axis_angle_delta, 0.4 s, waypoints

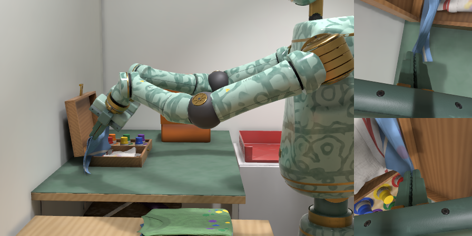R 729 -176 129, 61 -17 -78, 79 7 61, 2. L 711 26 122, 60 -27 -75, -79 -6 -61, 2. Base. Camera 242 1430 399, 15 -98 -15, -99 -15 0

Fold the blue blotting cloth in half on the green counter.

right position: -5.0 -0.2 -5.0; rotation: -0.09 1.00 0.00 7.7; gripper: 0.3
left position: -4.9 -0.9 -5.1; rotation: -0.09 1.00 0.01 7.8; gripper: 0.3
base: 0.0 0.0 0.0
